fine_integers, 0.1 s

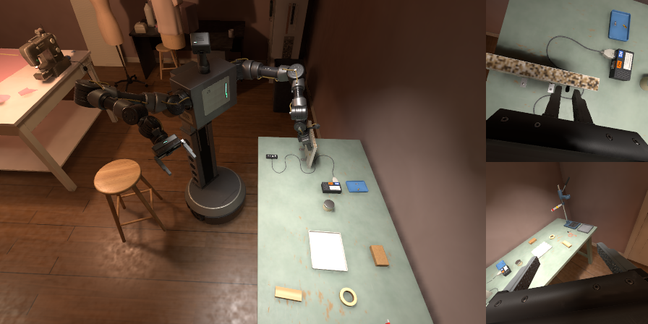R 441 -505 511, 93 -6 -37, -8 -100 -3, 110. L 654 266 166, 33 26 -91, 62 -79 0, 21. Base. Camera 1049 -837 1247, -43 51 -74, 76 65 0
44136,-50495,51071,25773,-1304,17547,11000,65414,26641,16615,-27757,-9571,-6132,2146,0,0,0

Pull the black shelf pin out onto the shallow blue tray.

44132,-50475,51079,25771,-1302,17548,11000,65386,26667,16603,-27756,-9573,-6122,11,4,0,-4
